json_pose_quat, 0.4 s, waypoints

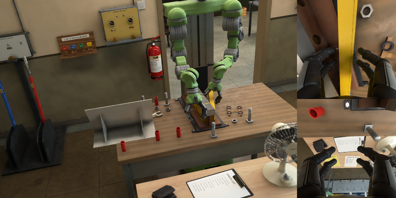R 602 -242 174, 34 0 -94, 0 100 0, 54, tips 18 -35 147, 18 35 147, -18 35 147, -18 -35 147. L 298 -35 87, -7 -20 -98, 31 93 -22, 54, tips 19 35 147, 18 -35 147, -18 -33 147, -18 36 147. Base. Camera 1937 -650 1099, -87 9 -48, 17 98 -12
{"right": {"position": [0.602, -0.242, 0.174], "rotation": [0.173, -0.002, 0.985, 0.002], "gripper": 0.054, "thumb": [0.018, -0.035, 0.147], "index": [0.018, 0.035, 0.147], "middle": [-0.018, 0.035, 0.147], "ring": [-0.018, -0.035, 0.147]}, "left": {"position": [0.298, -0.035, 0.087], "rotation": [0.021, -0.158, -0.981, 0.107], "gripper": 0.054, "thumb": [0.019, 0.035, 0.147], "index": [0.018, -0.035, 0.147], "middle": [-0.018, -0.033, 0.147], "ring": [-0.018, 0.036, 0.147]}, "base": [0.000, 0.000, 0.000]}

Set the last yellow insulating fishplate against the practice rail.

{"right": {"position": [0.602, -0.243, 0.174], "gripper": 0.055, "ring": [-0.018, -0.036, 0.147]}, "left": {"position": [0.298, -0.032, 0.108], "rotation": [0.020, -0.159, -0.982, 0.104], "thumb": [0.019, 0.035, 0.146], "middle": [-0.018, -0.046, 0.146]}}
